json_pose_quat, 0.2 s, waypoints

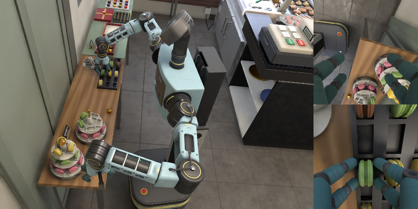R 376 -479 32, 0 0 -100, -98 18 0, 24, tips 19 -21 132, 19 20 131, -19 20 131, -19 -20 131. L 411 373 241, 2 -20 -98, 99 11 0, 63, tips 19 40 131, 19 -40 131, -19 -40 131, -19 40 131. Base. Camera 378 896 1203, -19 -66 -73, -98 16 11
{"right": {"position": [0.376, -0.479, 0.032], "rotation": [0.001, -0.640, 0.769, 0.001], "gripper": 0.024, "thumb": [0.019, -0.021, 0.132], "index": [0.019, 0.020, 0.131], "middle": [-0.019, 0.020, 0.131], "ring": [-0.019, -0.020, 0.131]}, "left": {"position": [0.411, 0.373, 0.241], "rotation": [0.078, 0.662, 0.742, -0.068], "gripper": 0.063, "thumb": [0.019, 0.040, 0.131], "index": [0.019, -0.040, 0.131], "middle": [-0.019, -0.040, 0.131], "ring": [-0.019, 0.040, 0.131]}, "base": [0.000, 0.000, 0.000]}

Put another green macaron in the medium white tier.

{"right": {"position": [0.376, -0.480, 0.033], "gripper": 0.003, "thumb": [0.019, -0.015, 0.132], "index": [0.019, 0.015, 0.131], "middle": [-0.019, 0.015, 0.131], "ring": [-0.019, -0.014, 0.131]}, "left": {"position": [0.411, 0.372, 0.241]}}
